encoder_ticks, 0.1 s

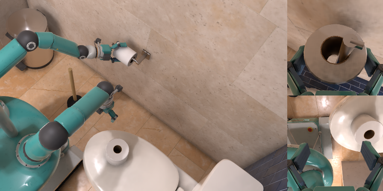R joints 4 0 116 -22 65 5, 365 -303 699, 0 0 -100, 0 -100 0, 96. L joints -18 67 76 155 28 -79, 734 -126 597, 76 -58 -28, 34 0 94, 96. Torso joints 192. Camera -71 -659 2061, 41 18 -89, 60 -79 12
2097,2044,3368,1794,2782,2109,96,1846,2812,2915,3809,2362,1146,96,192

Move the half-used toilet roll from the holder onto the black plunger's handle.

2098,2044,3368,1795,2782,2109,96,1844,2821,2898,3807,2356,1150,96,192
